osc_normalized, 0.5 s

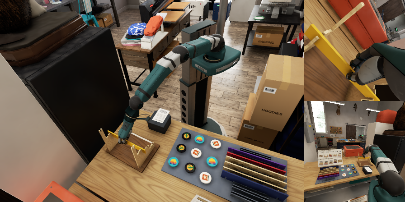R 199 -782 1014, -19 -13 -97, 43 -90 4, 3, tips 15 38 124, 24 56 125, 6 56 125. Base. Camera 831 -872 1845, -67 31 -68, 52 84 -13

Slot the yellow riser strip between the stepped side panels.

[0.005, 0.000, -0.048, 0.000, 0.000, 0.000, 1.00, -0.001, 0.026, -0.007, -0.005, -0.021, -0.002, 0.001, -0.014, -0.001, 0.000, 0.000, 0.000]
